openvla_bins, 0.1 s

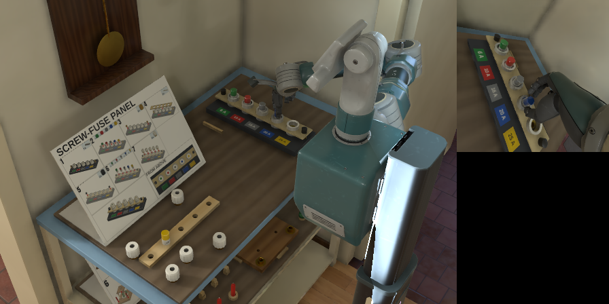R 158 -135 1953, 0 74 67, 1 -67 74, 29, tips 15 25 124, 24 69 125, 7 69 125, -10 41 66, -22 40 59. Base. Camera 1309, 0 -74 -67

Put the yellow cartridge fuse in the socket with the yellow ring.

122 129 116 127 124 124 78 128 128 128 128 128 128 128 128 128 128 128 128 128 128 128 128 128 128
